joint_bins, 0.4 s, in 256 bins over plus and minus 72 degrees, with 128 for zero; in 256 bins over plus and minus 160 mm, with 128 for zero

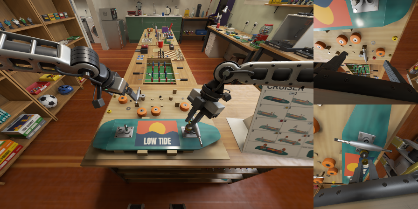R joints 101 51 -109 113 -68 67 117, 367 -136 126, -17 32 -93, -88 -48 0, 16. L joints 121 44 -126 117 -101 52 -121, 479 151 170, 45 -15 -88, 31 95 0, 110. Torso joints 453. Base. Head 0 45. Camera 121 0 469, 71 0 -71, 0 -100 0

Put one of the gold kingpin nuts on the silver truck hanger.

126 128 127 128 126 126 128 0 128 128 128 128 128 128 128 255 128 128 128 128 128 128
